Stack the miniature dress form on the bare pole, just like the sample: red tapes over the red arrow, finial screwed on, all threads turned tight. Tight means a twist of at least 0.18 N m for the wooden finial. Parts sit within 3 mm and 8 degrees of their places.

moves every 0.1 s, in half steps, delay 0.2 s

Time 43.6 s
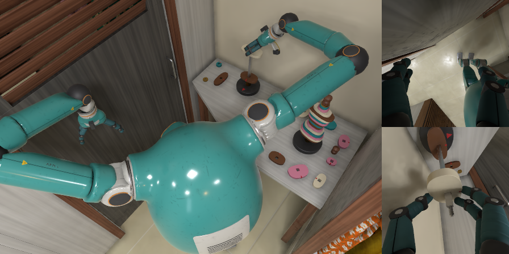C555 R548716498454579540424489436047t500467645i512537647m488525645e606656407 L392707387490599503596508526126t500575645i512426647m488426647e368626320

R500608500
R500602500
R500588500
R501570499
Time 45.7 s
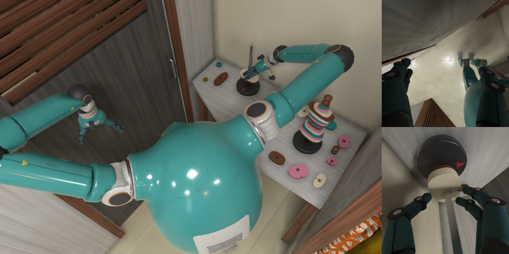C555 R549749496454581537428491431057t500462645i512542647m488530645e603663416 L392707387490599503596509526126t500575645i512426647m488426647e368627320

R515466439497440481500i500499499
R509484425495430483500m500504500
R499504423492424488500
R493518426491422492500
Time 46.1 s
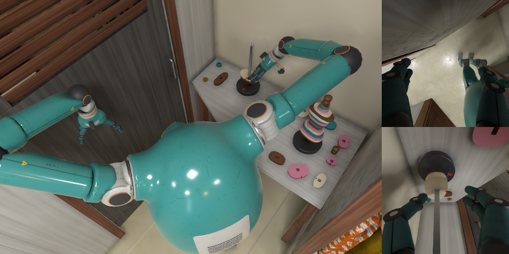C555 R552742483454587516462497408071t500455645i512545646m488543646e605660411 L392707387490599503596508526126t500575645i512426647m488426647e368626320

R490528431492422497500
R490534434490422501500
R494542436488424508500
R494550439488426511500e478524541
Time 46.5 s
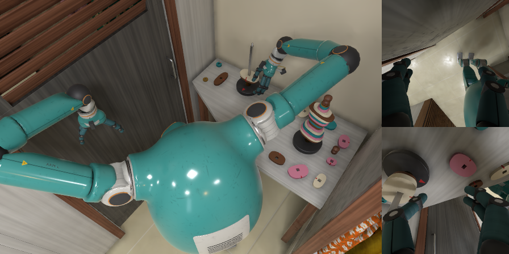C555 R551748467457589485518492402071t500455645i512544646m488543646e603662415 L392707387490599503596509526126t500575645i512426647m488426647e368626320

R492556449489436515500
R487554464492446515500
R490550477492462512500
R494540490494474508500
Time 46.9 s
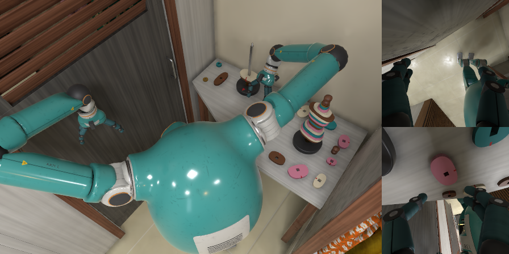C555 R549759455463583458562489422071t500455645i512544646m488544646e598669424 L392707387490599503596509526126t500575645i512426647m488426647e368626320

R499526496498486504500
R499514499500494503500
R500506500
R500502500
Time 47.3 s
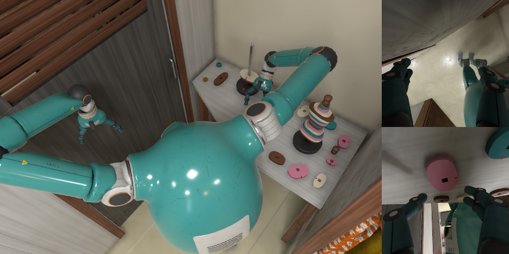C555 R548765454465580452572490431071t500455645i512544646m488544646e595673428 L392707387490599503596509526126t500575645i512426647m488426647e368626320

hold
hold
hold
R500512500
R500524500
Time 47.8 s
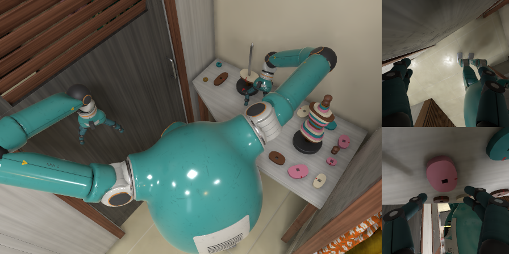C555 R548765454465580452572490431071t500455645i512544646m488544646e595674428 L392707387490599503596508526126t500575645i512426647m488426647e368626320

R500530500
R500530500t500504500i500496500m500495500
R497524500t500512500i500488500m500488500
R500516500t500512500i500488500
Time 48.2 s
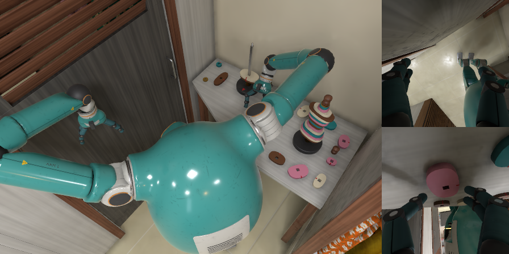C555 R548771454465580452572490431071t500456645i512544646m488543646e594677429 L392707387490599503596509526126t500575645i512426647m488426647e368626320

R500508500t500503500i500497500m500497500
R500504500t500511498i500492499m500492499
Rt500520495i500484497m500486497
R500504500t500525493i500479496m500482496
